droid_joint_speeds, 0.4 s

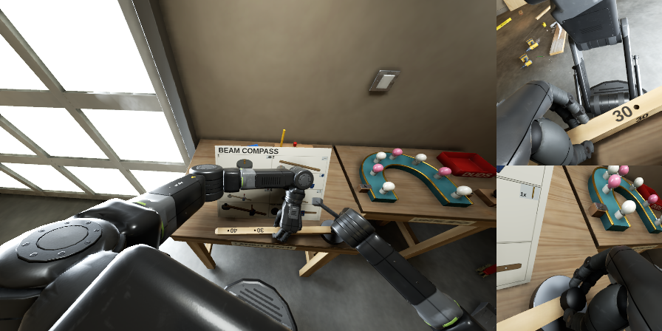R joints 34 34 -60 114 8 -96 82, 426 -156 60, 1 0 -100, 92 -39 1, 25, tips 15 26 124, 24 66 125, 6 66 125, -10 43 56, -22 42 51. L joints 56 11 -78 71 93 -102 -91, 330 42 38, -13 25 -96, 91 42 -1, 18, tips 15 -30 124, 23 -63 125, 5 -63 125, -10 -43 56, -22 -42 51. Torso joints 386. Base. Head 25 47. Camera 65 33 658, 62 29 -73, 42 -91 0

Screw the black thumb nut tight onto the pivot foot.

[0.01, 0.10, -0.02, 0.03, 0.09, 0.20, -0.18, 0.69, 0.000, -0.030, 0.006, 0.003, 0.018, 0.003, 0.000, 0.019, 0.003, 0.000, 0.000, 0.000, 0.000, 0.000, 0.000, 0.00, 0.00, 0.00, 0.00, 0.00, 0.00, 0.00, 0.96, 0.000, 0.000, 0.000, 0.000, 0.000, 0.000, 0.000, 0.000, 0.000, 0.000, 0.000, 0.000, 0.000, 0.000, 0.000, 0.000, 0.000, 0.000, 0.000, 0.00, 0.00]
